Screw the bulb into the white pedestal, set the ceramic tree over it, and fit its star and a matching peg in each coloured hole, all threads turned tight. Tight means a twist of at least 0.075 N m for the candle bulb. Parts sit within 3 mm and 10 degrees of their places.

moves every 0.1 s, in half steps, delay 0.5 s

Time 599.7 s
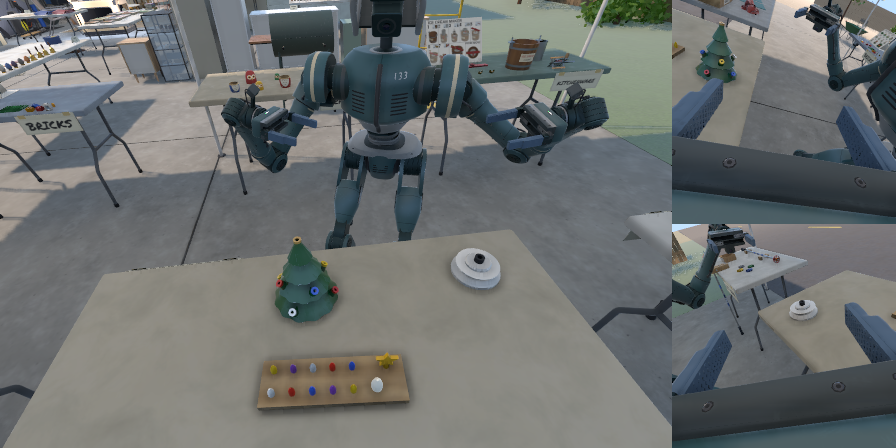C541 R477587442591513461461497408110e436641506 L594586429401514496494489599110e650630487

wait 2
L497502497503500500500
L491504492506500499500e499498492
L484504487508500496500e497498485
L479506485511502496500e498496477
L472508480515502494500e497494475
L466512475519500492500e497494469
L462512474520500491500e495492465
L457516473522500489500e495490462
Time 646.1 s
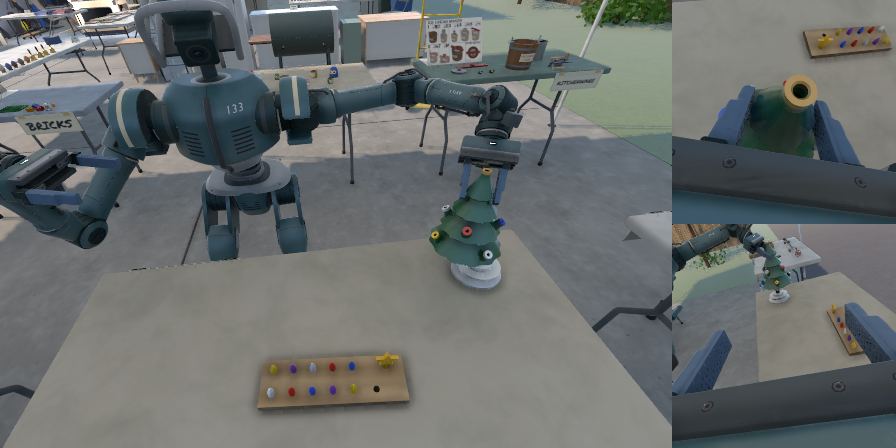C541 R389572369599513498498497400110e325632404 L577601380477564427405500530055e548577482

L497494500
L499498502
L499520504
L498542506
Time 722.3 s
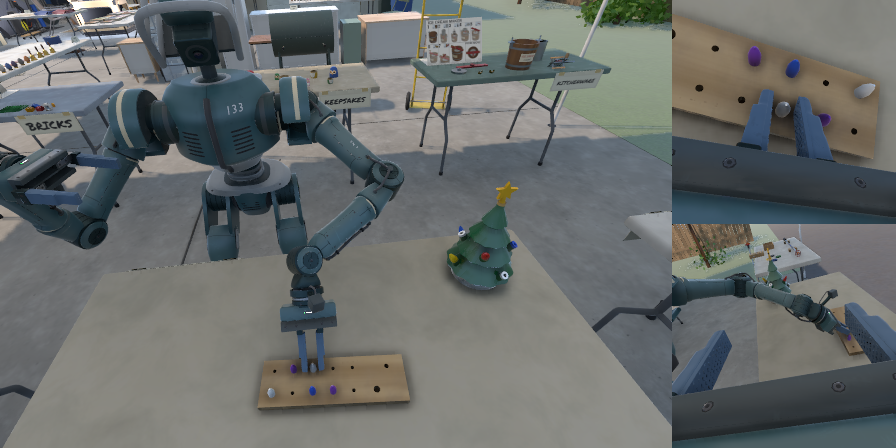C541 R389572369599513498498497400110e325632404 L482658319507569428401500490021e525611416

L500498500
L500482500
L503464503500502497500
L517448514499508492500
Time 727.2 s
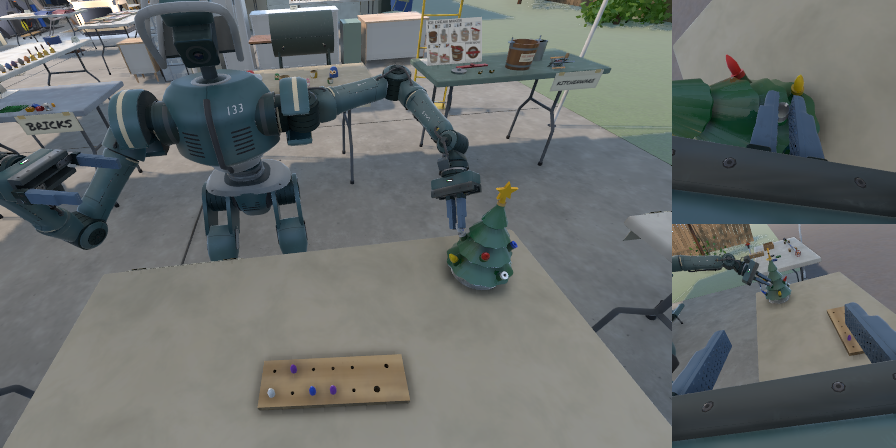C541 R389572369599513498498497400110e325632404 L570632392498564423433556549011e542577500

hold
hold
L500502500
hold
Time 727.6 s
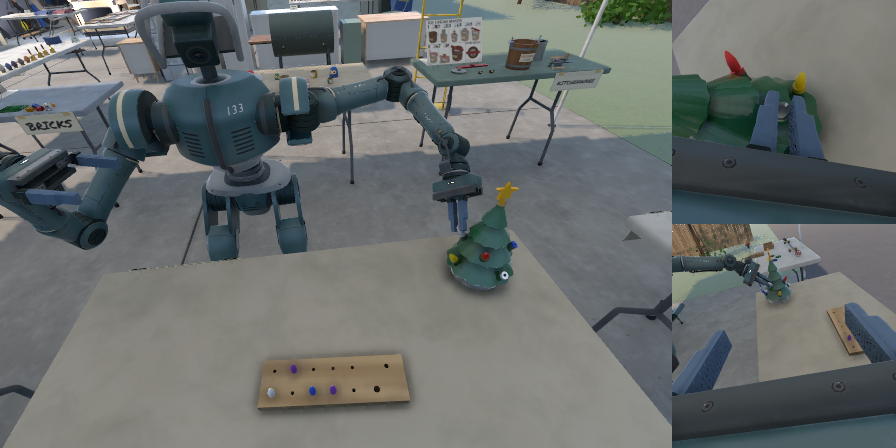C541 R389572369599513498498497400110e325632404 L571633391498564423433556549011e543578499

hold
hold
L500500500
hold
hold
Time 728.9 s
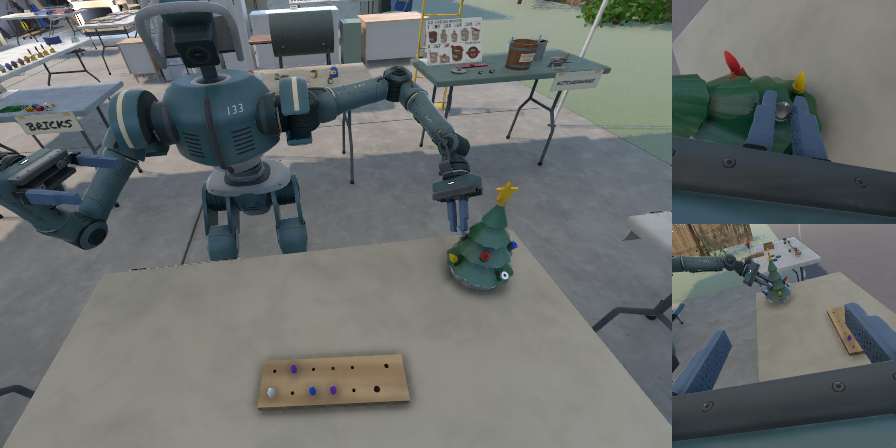C541 R389572369599513498498497400110e325632404 L571633391498564423433556549021e543578499

L459470516502500504500
L427484495502500507500
L405502474502498510500
L397510465504496511500
L392512461506496512500
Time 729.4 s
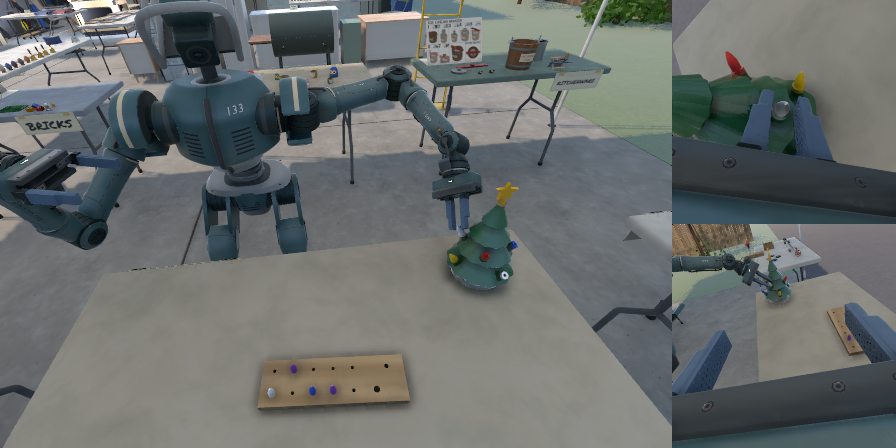C541 R389572369599513498498497400110e325632404 L569629394498564423433556548021e541577502

L391514460506496512500e516474451
L394512462503496513500
L394512460503496513500
L395512461504496511500
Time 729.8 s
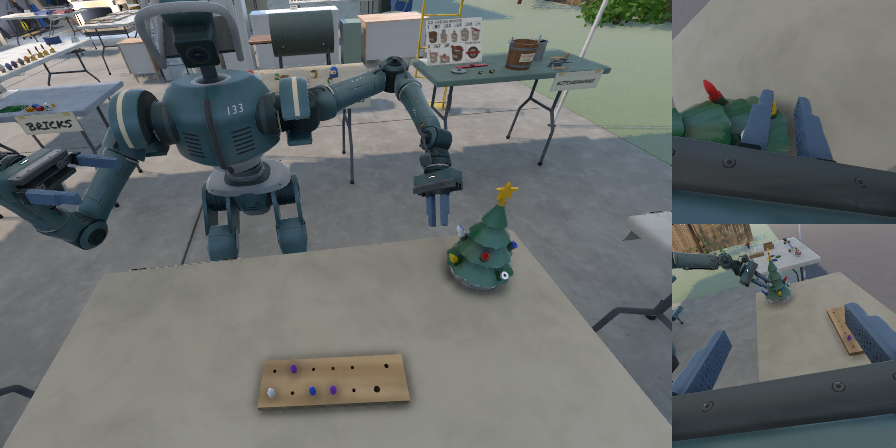C541 R389572369599513498498497400110e325632404 L552629390496565424429552549021e541569500

L398510461504496511500
L398508461503496513500
L398508461503496513500
L395510461504496511500
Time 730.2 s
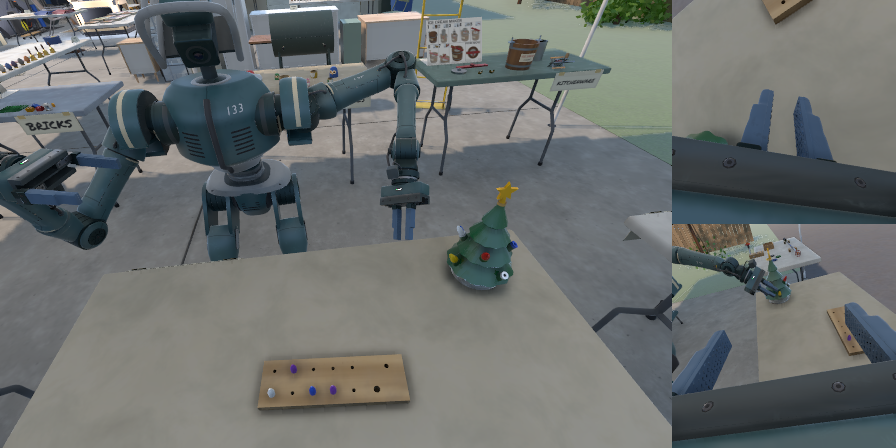C541 R389572369599513498498497400110e325632404 L529631381491567427425544549021e545568490

L395510461504496511500
L395508461503496513500
L395510461503496513500
L396510459504496511500e467564388
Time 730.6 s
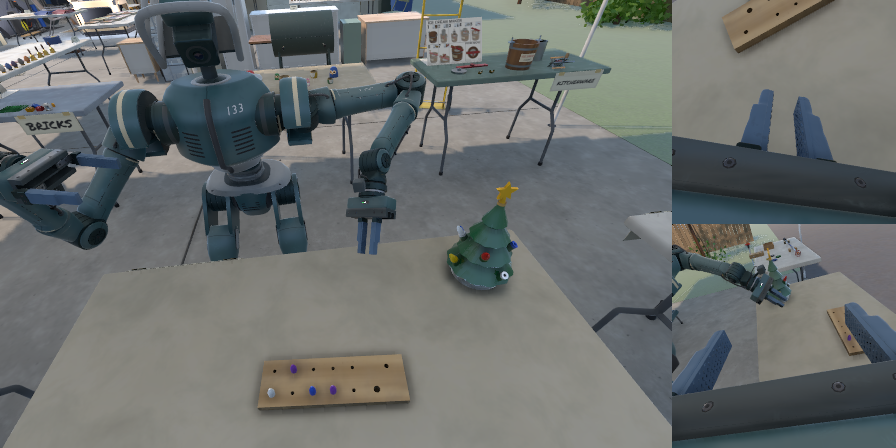C541 R389572369599513498498497400110e325632404 L505634371487569428420535548021e550580475

L396510459504496511500e456558389
L395510461504496511500e447554395
L394512462504496511500e437550400
L394510460504496511500e429546406
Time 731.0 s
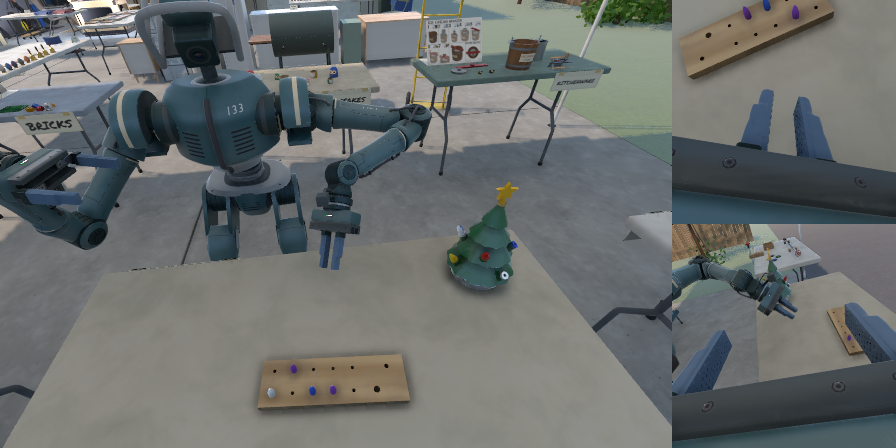C541 R389572369599513498498497400110e325632404 L485636363484569430416528547021e548596453

L395510461506498512500
L395510461506498512500
L392510461503498513500
L395510461503496513500
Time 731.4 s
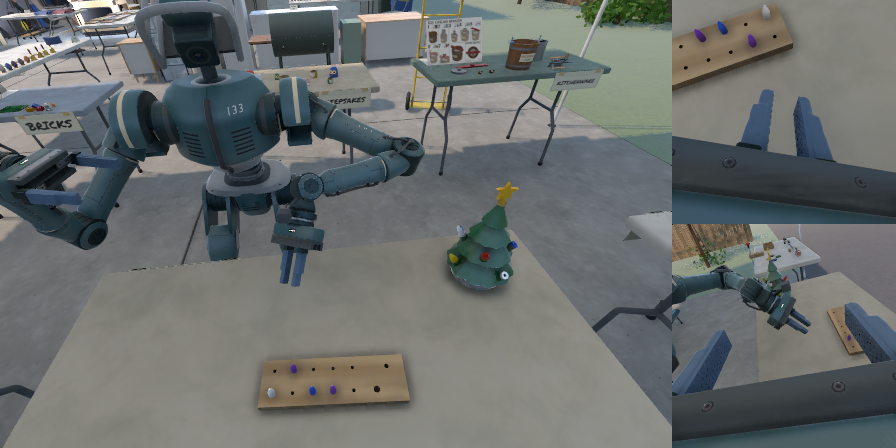C541 R389572369599513498498497400110e325632404 L463638354481570431413521545021e537607430

L395510461504496511500
L395510461504498511500
L394510462504498511500
L410510468502498510500
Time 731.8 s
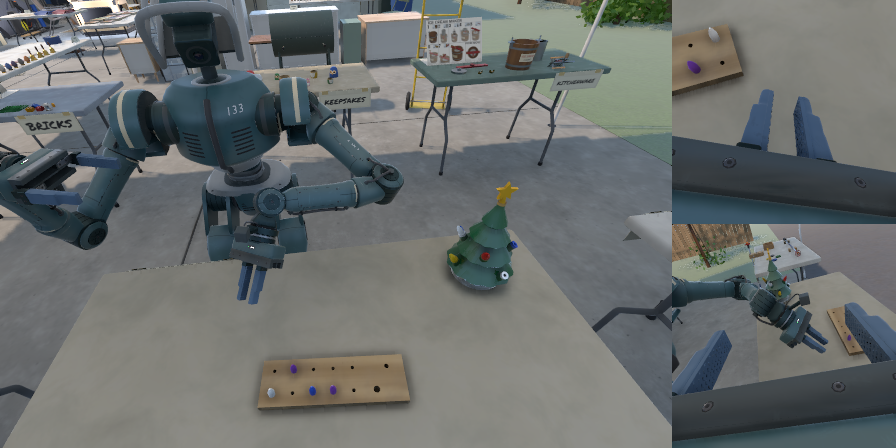C541 R389572369599513498498497400110e325632404 L437641344476570433411511544021e520615413

L431508474502498507500
L461504484501498506500
L487500494500500503500
L500500500
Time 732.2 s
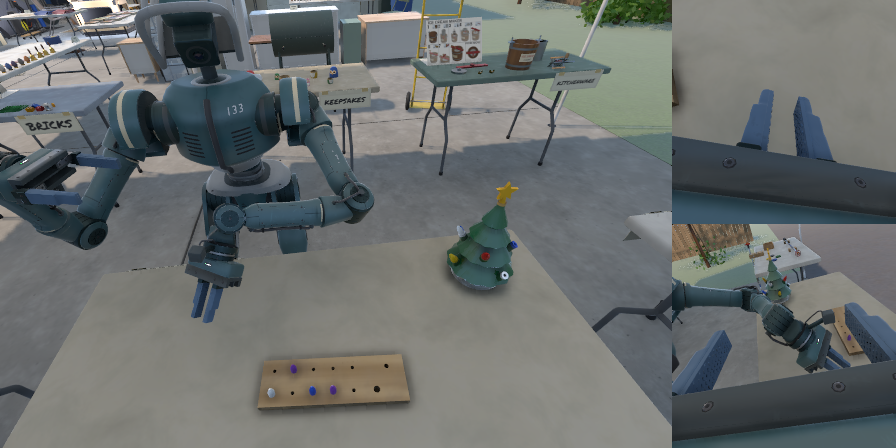C541 R389572369599513498498497400110e325632404 L418643337472570434409504542021e500620403

hold
hold
B501502500
B503506500
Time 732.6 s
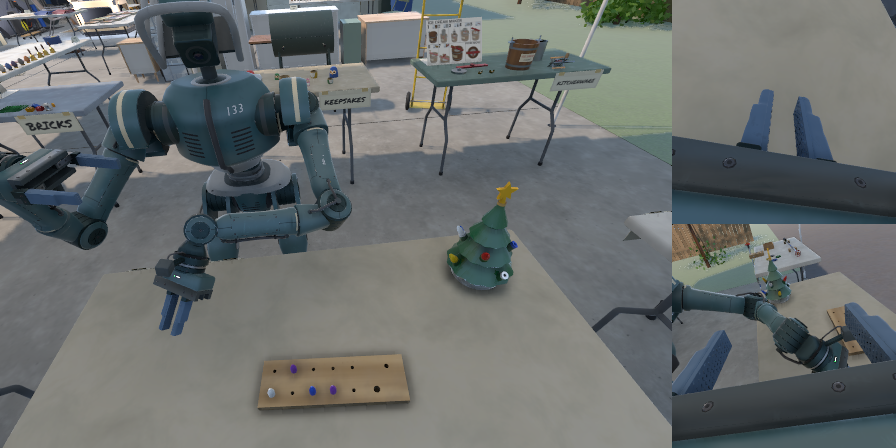C541 R389572369599513498498497400110e325632404 L408644333471570434409500541021e491620400

B505512500
B507517500
B509522500
B511526500
B513530500
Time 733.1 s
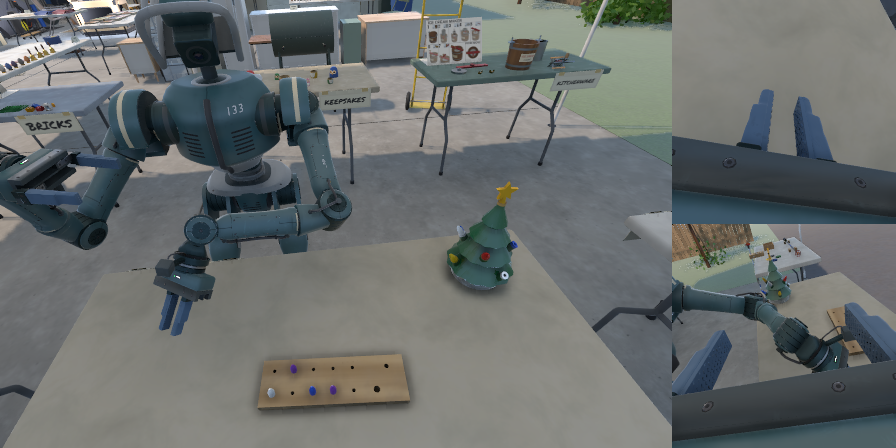C541 R390572369599513498498497400110e326632403 L409644333470570435409500541021e492620400

B514533500
B515535500
B516537501
B516538501
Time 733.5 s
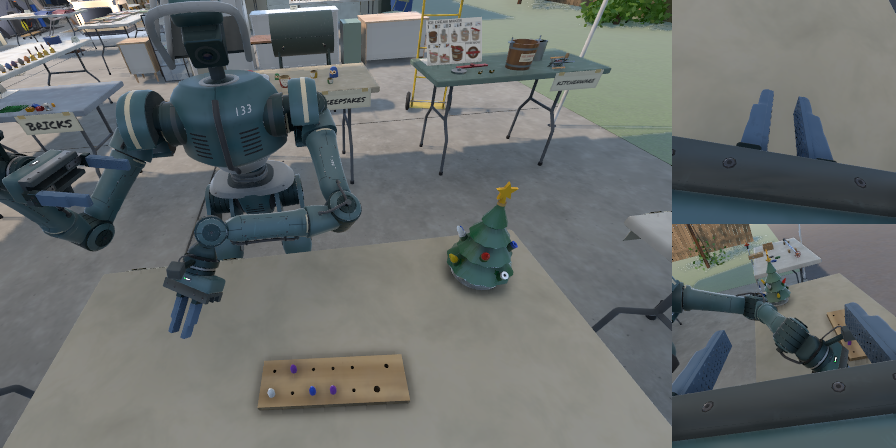C541 R398572367599513498498497400110e335632401 L417644330470570435409500541021e501620397

B516538500
B516537500
B515535500
B514533500
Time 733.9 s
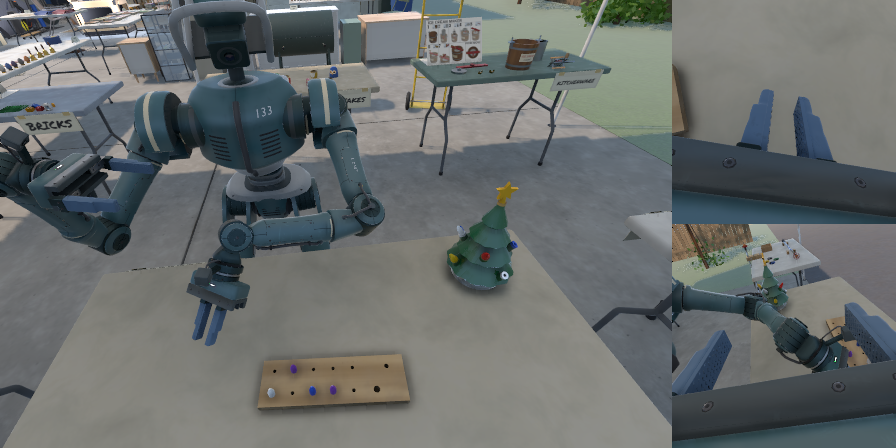C541 R415572361599513498498497400110e351632396 L434644325470570435409500541021e516620392

B513530500
B512527500
B510522500
B507517500
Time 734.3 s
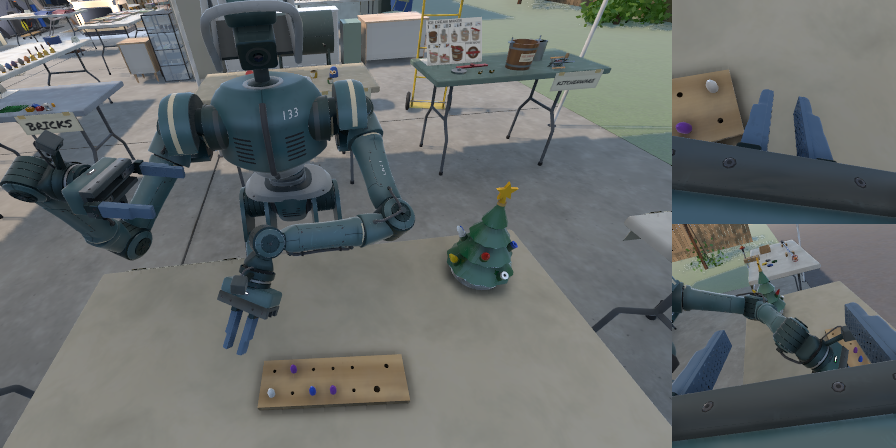C541 R429572357599513498498497400110e367632391 L448644321470570435409500541021e533620387

B505512500
B503507500
hold
hold
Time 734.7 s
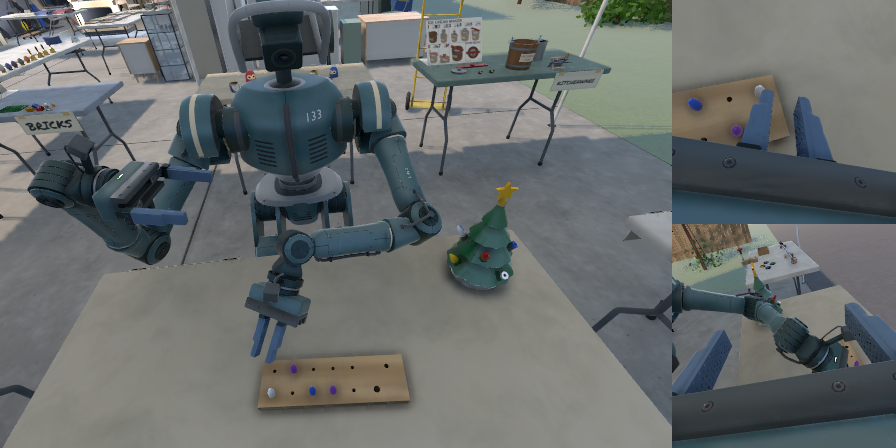C541 R442572353599513498498497400110e379632387 L461644316470570435409500541021e545620384

hold
hold
L497514495
L493528489
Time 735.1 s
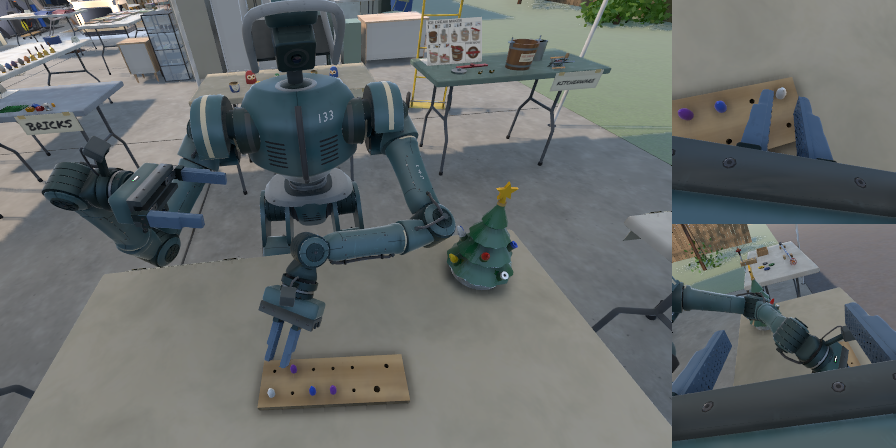C541 R447572351599513498498497400110e383632386 L466644315470570435409500541021e548620382

L490542484
L488548480
L486546479
L488540477
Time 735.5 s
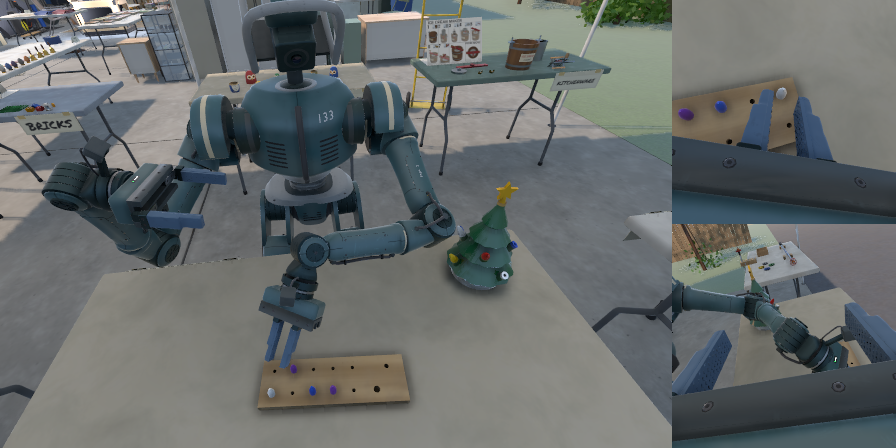C541 R447572351599513498498497400110e383632386 L466644315470569434409500541021e548621383

L488528477
L491520480
L494510488
hold
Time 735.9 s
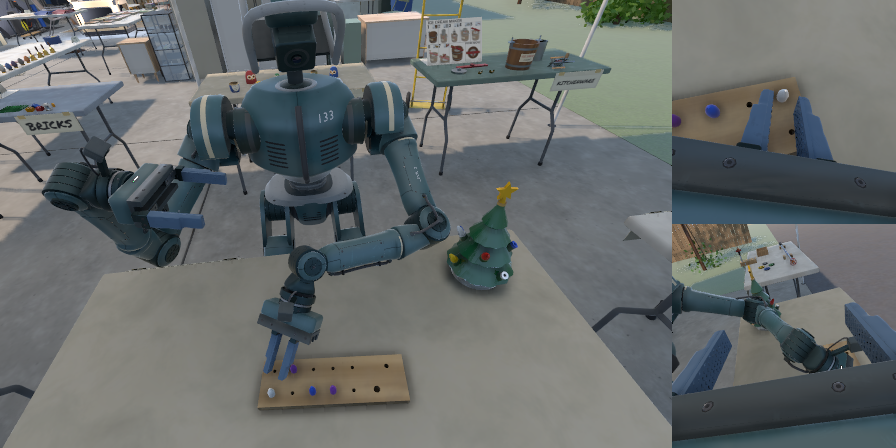C541 R447572351599513498498497400110e383632386 L464653311471570435409500541021e544624383

hold
hold
L500498500500500500478
hold
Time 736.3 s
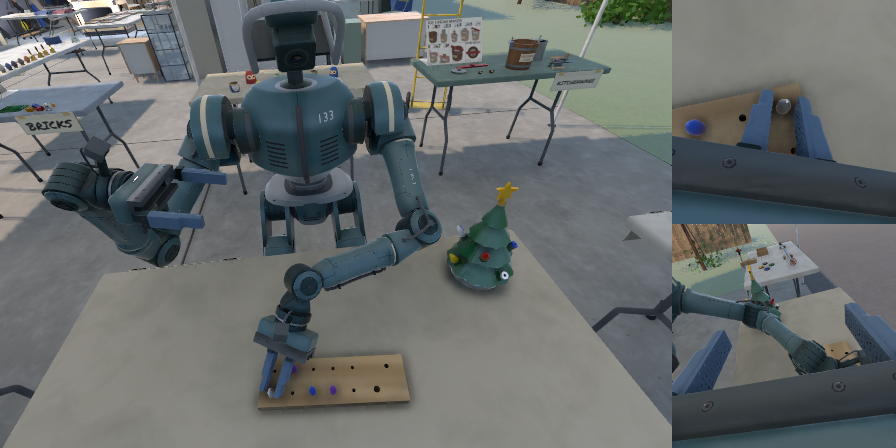C541 R447572351599513498498497400110e383632386 L461659307470570434409500541021e540624383

hold
L500500500
L500494500
L500480500
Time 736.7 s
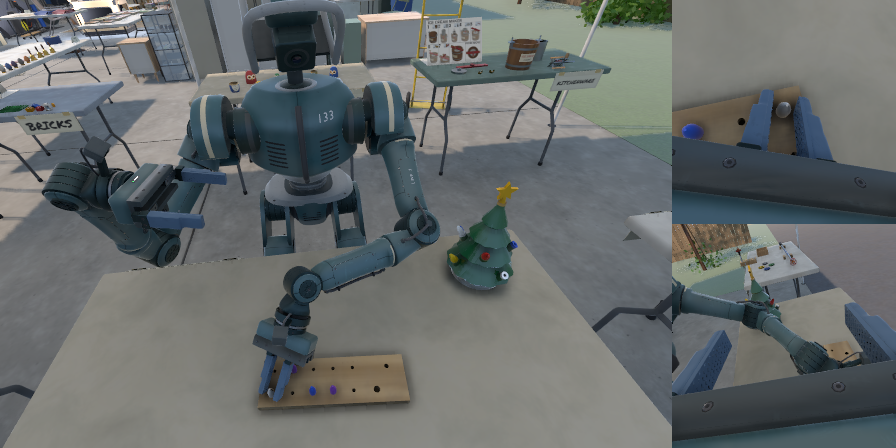C541 R447572351599513498498497400110e383632386 L461659307470570434409500541016e540624383

L500462500
L500446500
L500452500
L500474500
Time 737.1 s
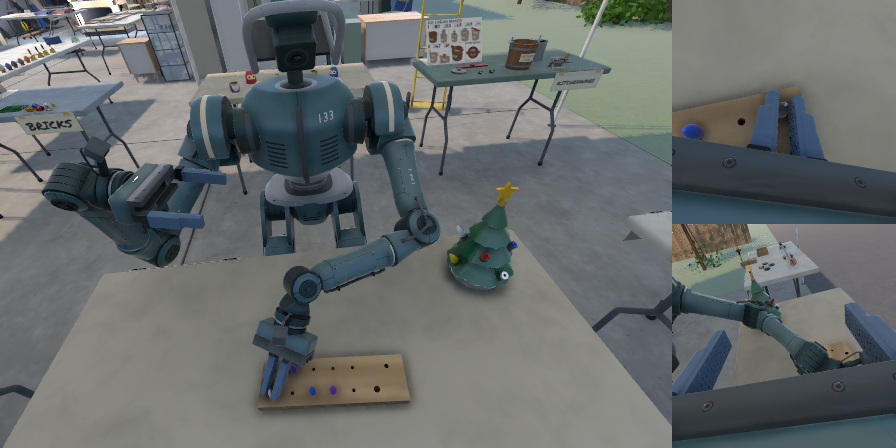C541 R447572351599513498498497400110e383632386 L461658307470569434409500541011e540624383

hold
L500500500
hold
Le504486493
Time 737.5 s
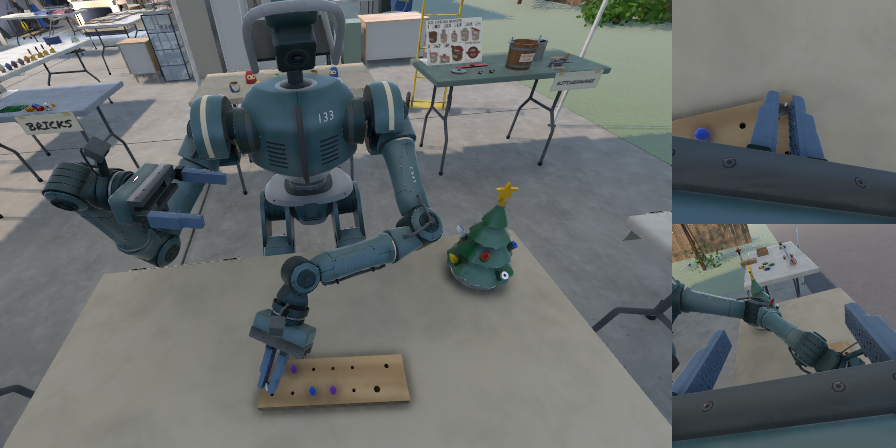C541 R447572351599513498498497400110e383632386 L461648307471570434409500541011e541620381

L497500500e514460483
L497500500e516444477
L497502503e513440477
Le509438479
L499502502e505436481
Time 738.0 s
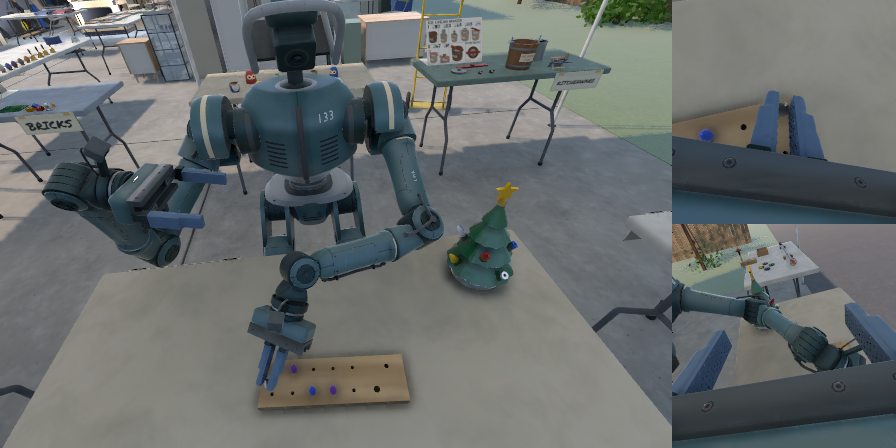C541 R447572351599513498498497400110e383632386 L461648307470569434409500541011e541619380

L499502502501502498500e498438483
L497502503e496436486
Le495452491
hold
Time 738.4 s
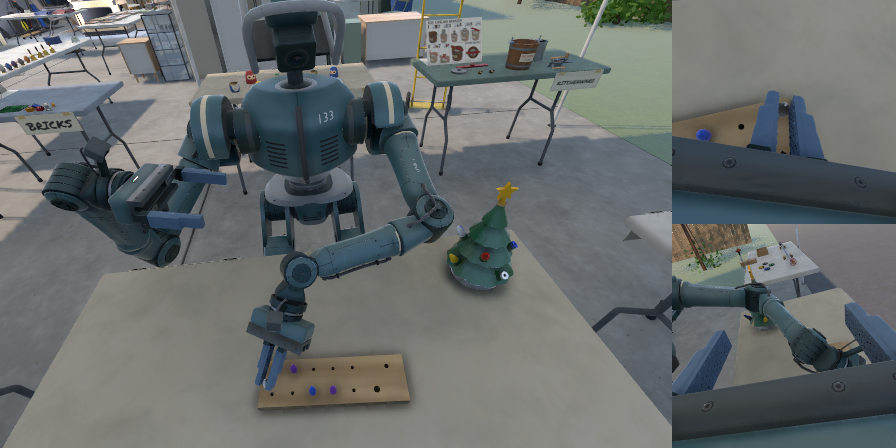C541 R447572351599513498498497400110e383632386 L461648307471569434409500540011e544607376

hold
hold
hold
L526490500506498499500
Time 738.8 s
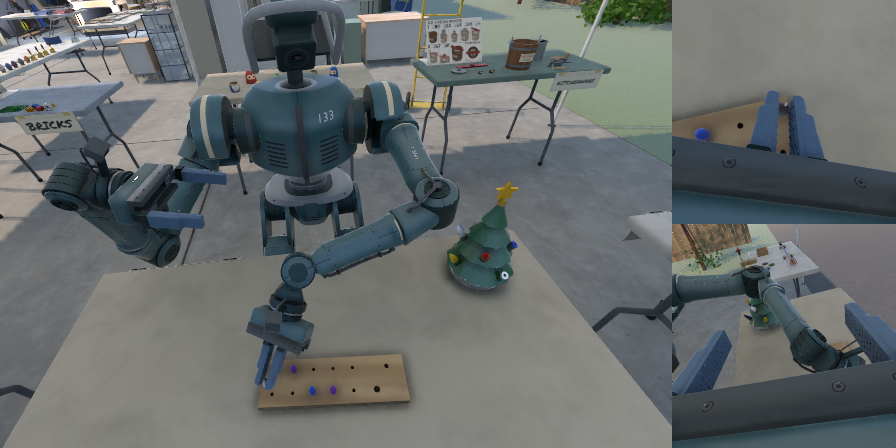C541 R447572351599513498498497400110e383632386 L461648307471569434409500541011e544595373

L553480502511498496500
L580468503516498493500
L594464505520496491500e561454514
L601462505520494491500e563450518
L601462505520496491500
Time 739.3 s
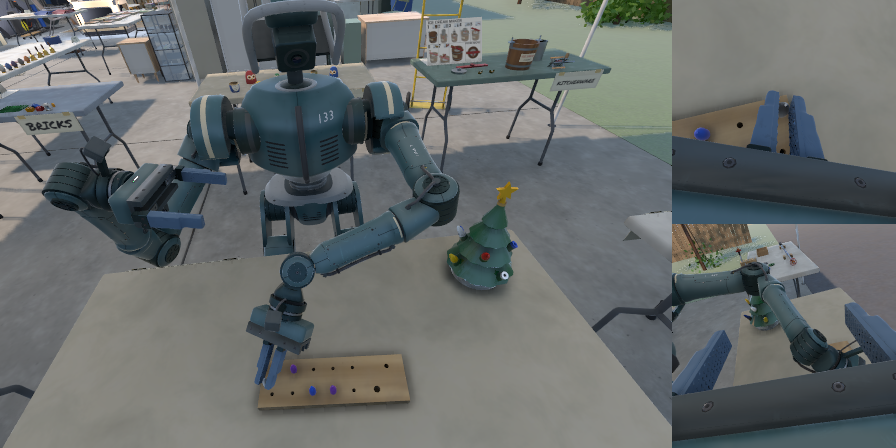C541 R447572351599513498498497400110e383632386 L463648307471570435409500540011e545594373

L603460507522496489500
L603460507523496491500
L603462509522496492500
L602466514522498495500
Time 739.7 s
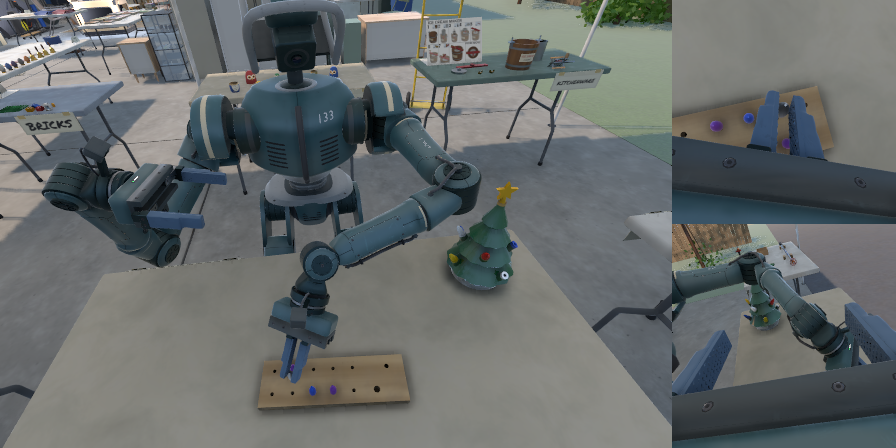C541 R447572351599513498498497400110e383632386 L479641308476578443407499538011e558585376

L603468519523500498500
L602470524521500499500
L601474531520502501500
L600478535520504504500
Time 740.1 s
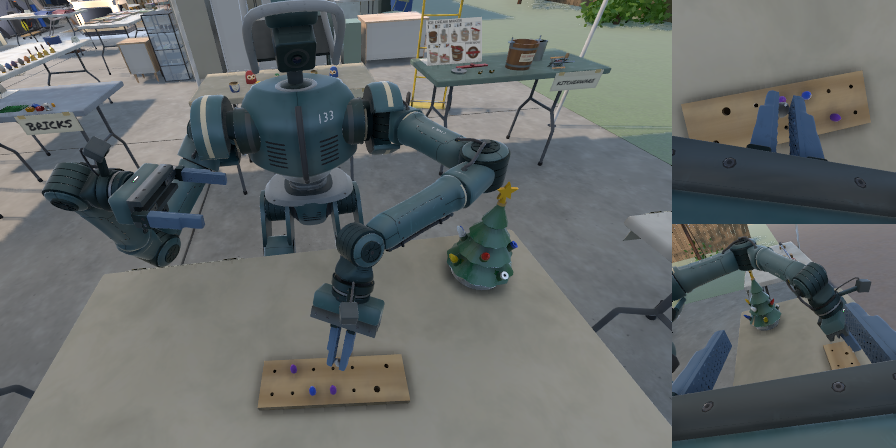C541 R447572351599513498498497400110e383632386 L503632310483589457406499534011e569578382

L598482541521504509500
L596486547520506511500e549496553
L594492553518508512500e547504554
L590496558516510515500e546510558
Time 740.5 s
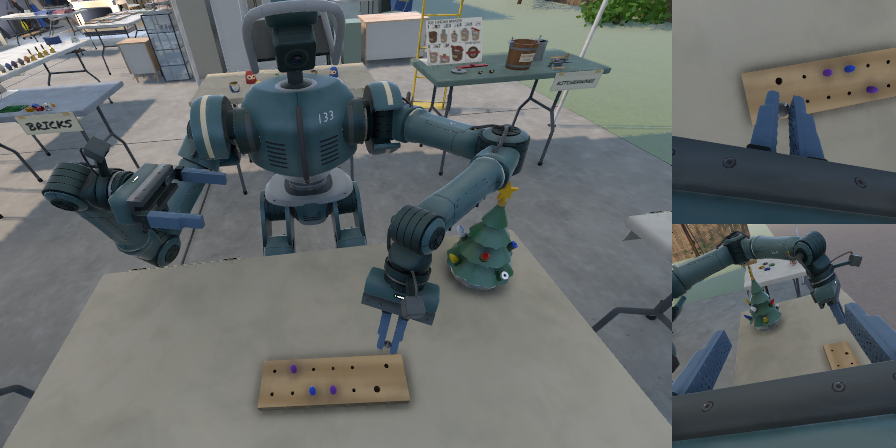C541 R447572351599513498498497400110e383632386 L525625316483594471406493534011e580576390

L587504561513510519500
L584508561508512522500
L583514563504512524500
L581518566501514524500
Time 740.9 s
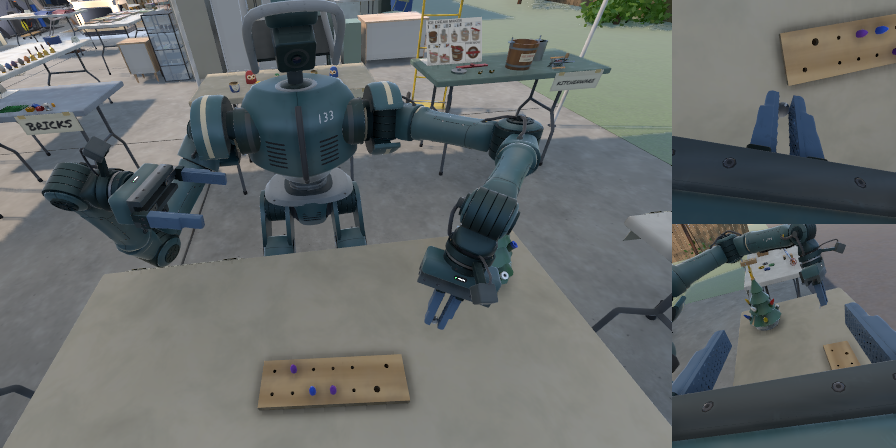C541 R447572351599513498498497400110e383632386 L543622325475596484408483536011e591576401

L575520566495514525500
L573524565493514528500
L572528567492514529500
L568530566490514528500
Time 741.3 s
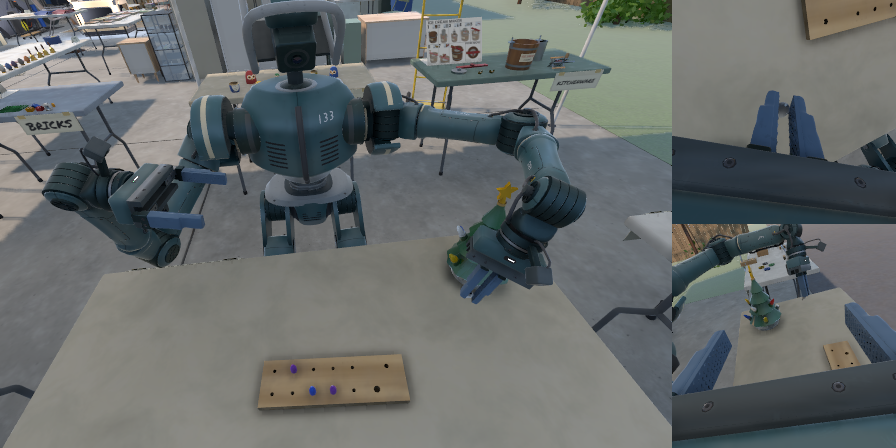C541 R447572351599513498498497400110e383632386 L561623338460592493415466541011e600581416

L555526555490512525500
L541520541492510519500
L522512523
L506504508499502502500
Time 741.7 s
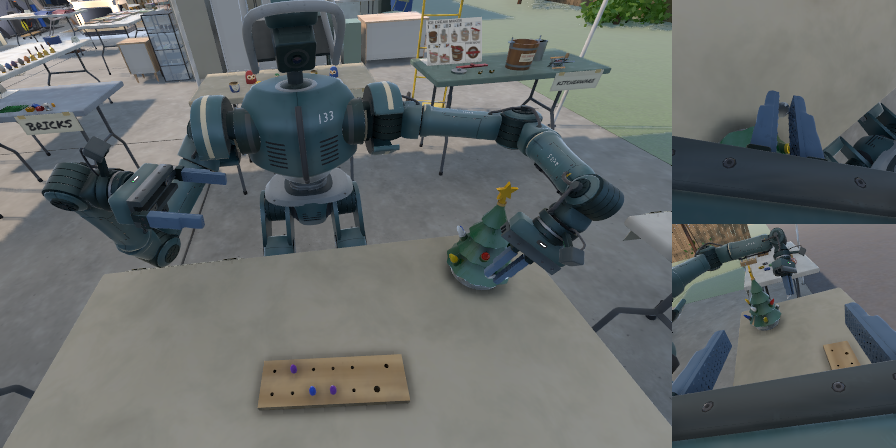C541 R447572351599513498498497400110e383632386 L577628352443582495428453551011e606585431

hold
hold
L519520492500498500500
L534540487
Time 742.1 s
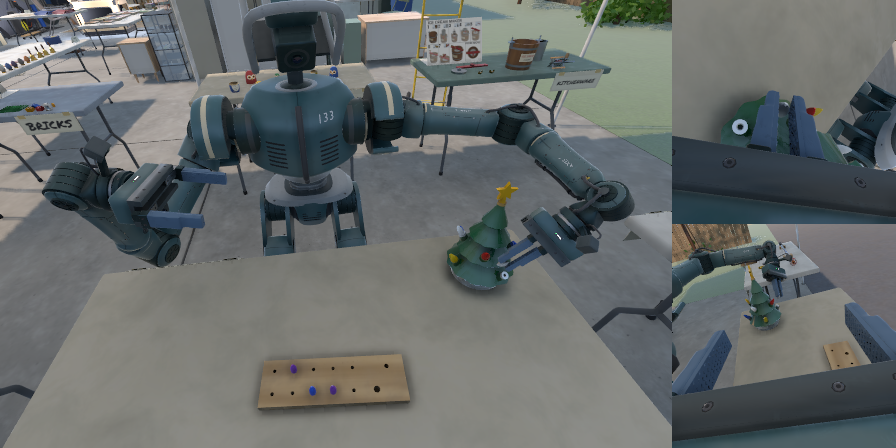C541 R447572351599513498498497400110e383632386 L587633363430571494440446559011e607586438

L533548491502498501500
L521540496
L510522500
hold
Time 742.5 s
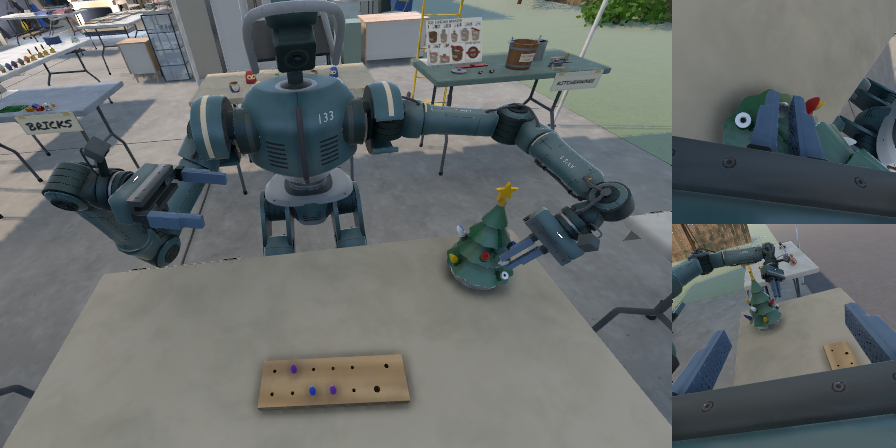C541 R447572351599513498498497400110e383632386 L589634363430571494440446560011e607587437

hold
hold
L499500502
L497504503
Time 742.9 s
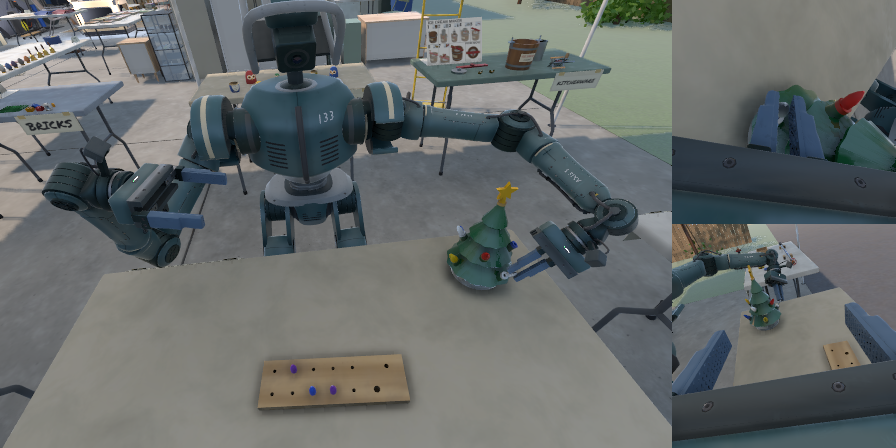C541 R447572351599513498498497400110e383632386 L594642362430571494440446559011e606589433

L498506506
L498508506
L498508506
L498508506
L498508506
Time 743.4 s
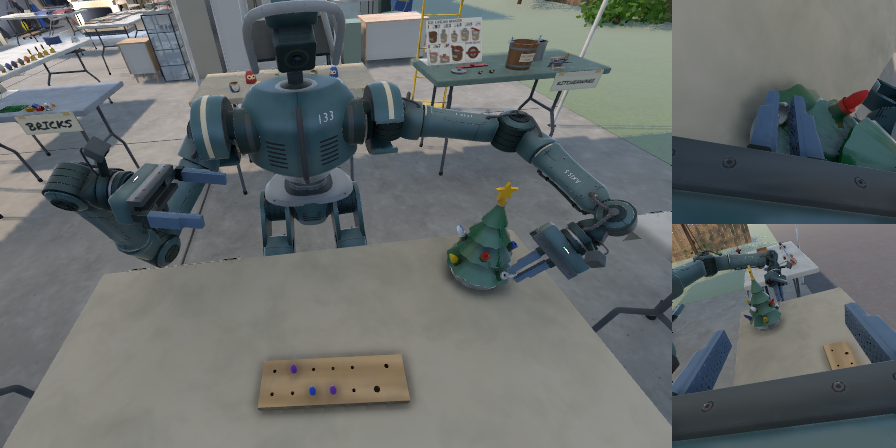C541 R447572351599513498498497400110e383632386 L594643362430571494440446559011e606589434

L499508504
L497508503
L497506503
L499506504
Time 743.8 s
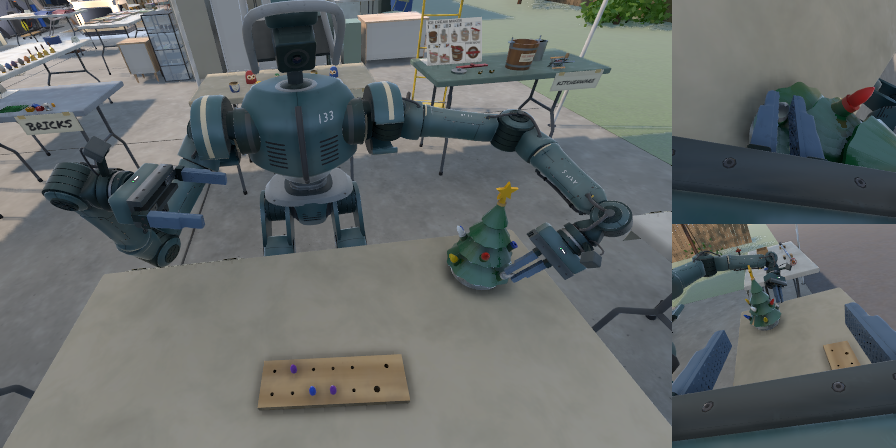C541 R447572351599513498498497400110e383632386 L593644364430571494440446559011e606589435

hold
hold
L500500500
hold
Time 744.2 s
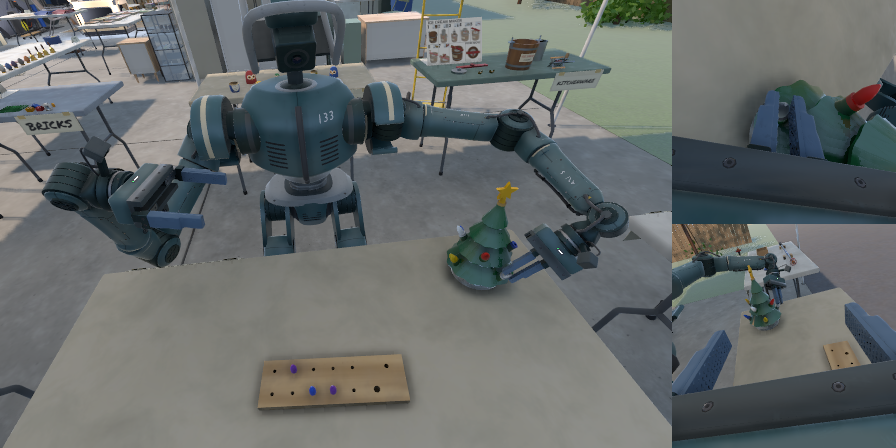C541 R447572351599513498498497400110e383632386 L593645364430571494440446559011e606589436

hold
hold
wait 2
L500500500500500500510
hold
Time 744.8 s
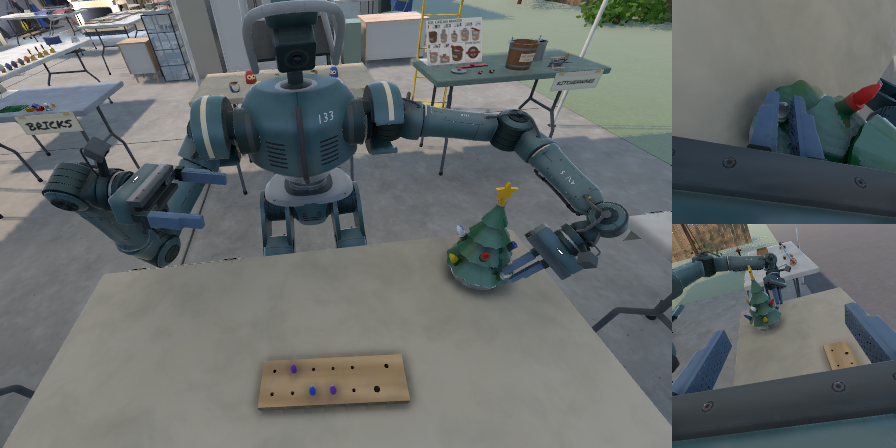C541 R447572351599513498498497400110e383632386 L593645364430571494440446559011e606589436

hold
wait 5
L505490497
L518470491
L510452485502498494500
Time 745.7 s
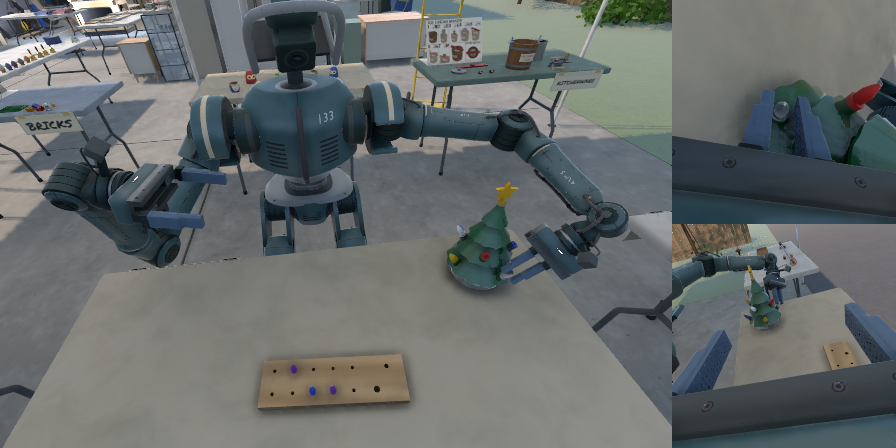C541 R447572351599513498498497400110e383632386 L593645364430571494440446559021e606589436

L485442480508496484500
L458438479515494476500
L442438476517492470500
L434440477517492467500
L431440477517492467500
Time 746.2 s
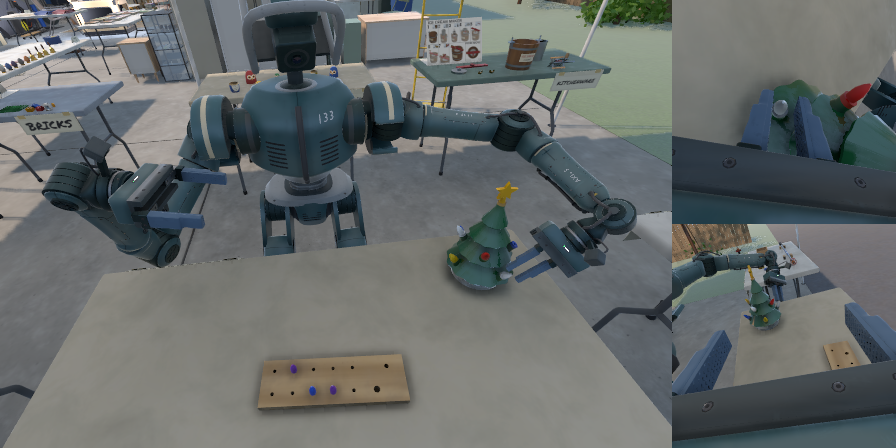C541 R447572351599513498498497400110e383632386 L595640363431572494439446558021e606588434

L429442476515490469500
L428446475514490467500
L422450472511490468500
L414454469505488468500e469466431
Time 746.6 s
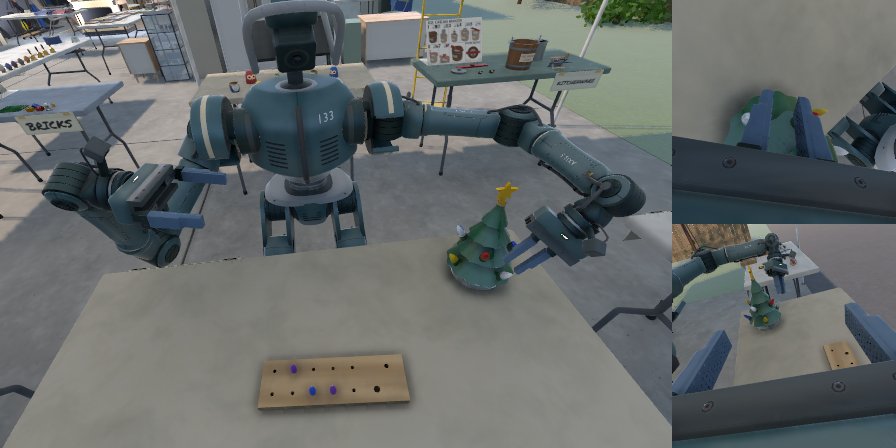C541 R447572351599513498498497400110e383632386 L584627358447585500426454549021e606584432

L413464468500486469500e465462435
L411474466493486471500
L408488464489488473500
L405498461482488475500
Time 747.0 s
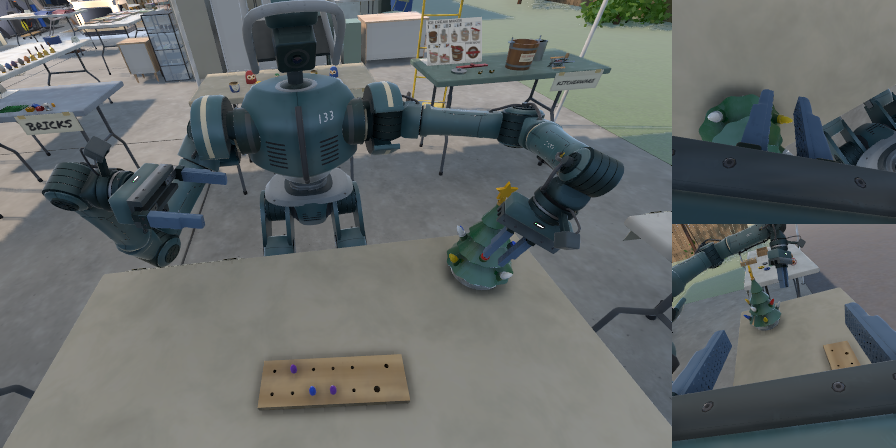C541 R447572351599513498498497400110e383632386 L566614351471595507412471538021e602580419

L404508460475488477500
L405520461471490482500
L408532461470492489500
L408540461470492496500
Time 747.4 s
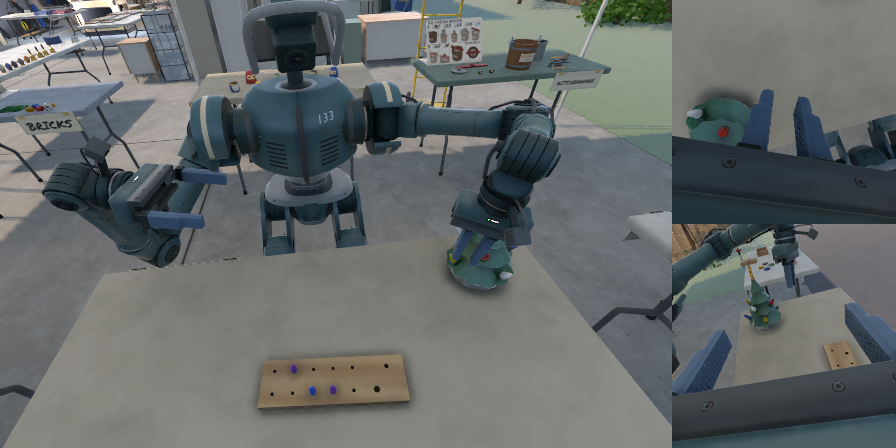C541 R447572351599513498498497400110e383632386 L550609344490599501405490531021e593573405

L409548462470492502500
L413554465471496504500
L414560466470498509500e460522467
L417564469470498512500e466530472
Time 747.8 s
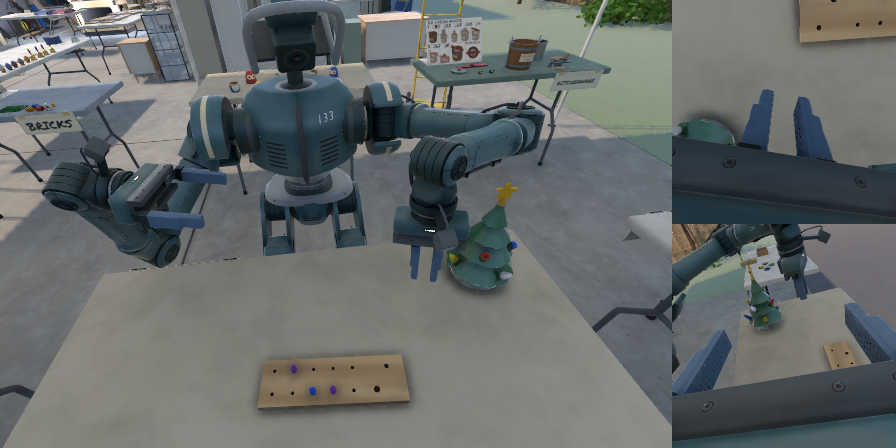C541 R447572351599513498498497400110e383632386 L527614334506598479403511523021e583570393

L422566470470498514500
L423572468470500517500
L423572468470502517500
L424572469470500517500
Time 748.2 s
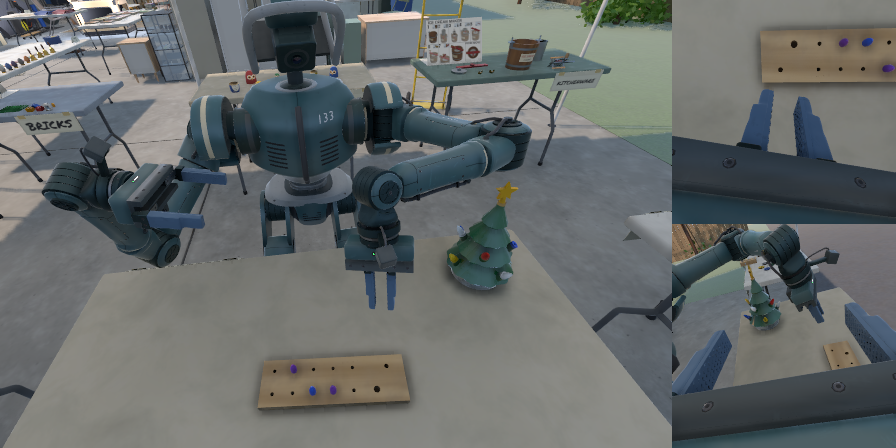C541 R447572351599513498498497400110e383632386 L509626326504591458402512517021e574574385

L432564473473500517500
L448552478479500514500
L467532483485500509500
L488516493492500504500
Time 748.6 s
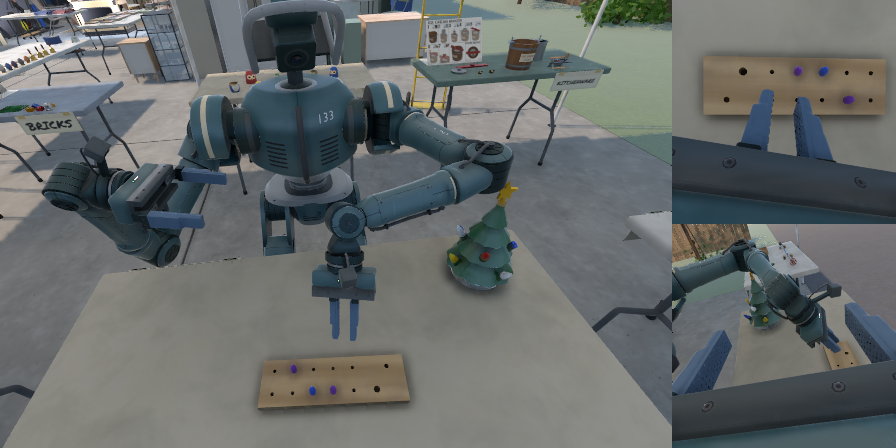C541 R447572351599513498498497400110e383632386 L493640319495580440401505516021e566585379

hold
L503500500
hold
hold
